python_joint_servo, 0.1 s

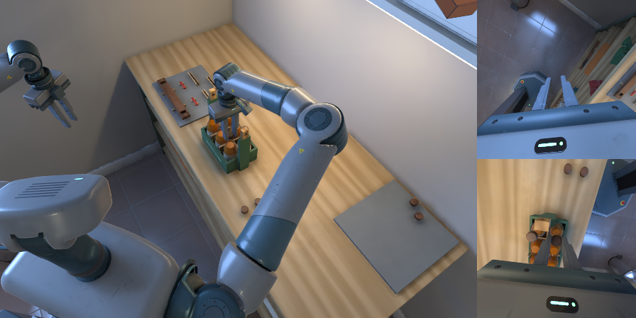R joints 111 16 -111 89 -69 76 14, 631 -36 193, 0 0 -100, -80 61 0, 26. L joints 100 80 -79 117 -78 108 -51, 444 481 258, 0 0 -100, 100 0 0, 24. Torso joints 728. Base. Camera 12 -298 1034, 52 19 -83, 35 -94 0
right.servo_j([1.938, 0.278, -1.942, 1.548, -1.203, 1.328, 0.238])
right.gripper.move(0.026)
left.servo_j([1.752, 1.399, -1.376, 2.048, -1.367, 1.883, -0.882])
left.gripper.move(0.024)
torso.move(0.728)
base.move(0.000, 0.000, 0.000)

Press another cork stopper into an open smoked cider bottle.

right.servo_j([1.926, 0.275, -1.957, 1.554, -1.215, 1.304, 0.243])
right.gripper.move(0.016)
left.servo_j([1.753, 1.398, -1.375, 2.048, -1.366, 1.884, -0.882])
